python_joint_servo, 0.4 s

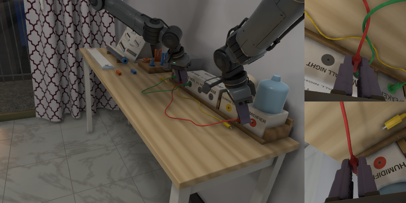R joints 21 46 -77 98 -15 -63 119, 365 -250 87, 37 -20 -91, 48 88 1, 14. L joints 5 25 -62 93 18 -64 67, 368 107 87, 41 6 -91, -33 94 -9, 14. Torso joints 652. Base. Camera -188 -661 415, 43 80 -43, 89 -44 7
right.servo_j([0.374, 0.805, -1.340, 1.711, -0.258, -1.100, 2.083])
right.gripper.move(0.014)
left.servo_j([0.079, 0.437, -1.076, 1.630, 0.321, -1.123, 1.178])
left.gripper.move(0.014)
torso.move(0.652)
base.move(0.000, 0.000, 0.000)

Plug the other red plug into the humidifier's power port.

right.servo_j([0.382, 0.807, -1.351, 1.708, -0.252, -1.088, 2.069])
right.gripper.move(0.000)
left.servo_j([0.081, 0.435, -1.077, 1.624, 0.315, -1.113, 1.174])
left.gripper.move(0.000)
